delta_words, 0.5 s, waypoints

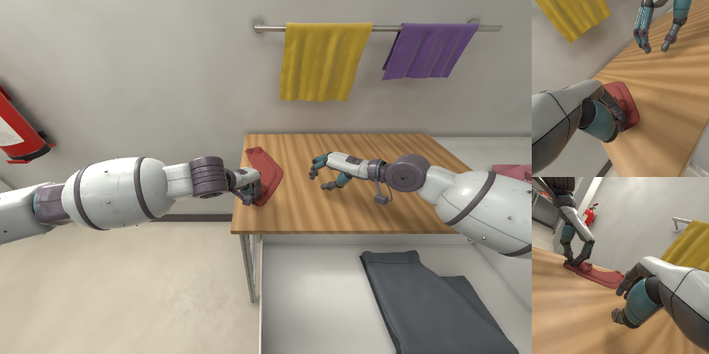R 188 452 485, -35 88 32, -66 -47 59, 30, tips 21 33 153, 30 83 155, 6 84 154. L -50 500 444, 6 99 12, -43 13 -89, 0, tips 23 -58 149, 32 -68 154, 6 -67 153. Base. Head 0 42. Camera 673, 0 67 74, 100 0 0

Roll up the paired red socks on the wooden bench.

R right 0 open 1t500500499i500501500 L up 12 tipnear 2 tipleft 1t502481491i497519492m501508496 B500500500
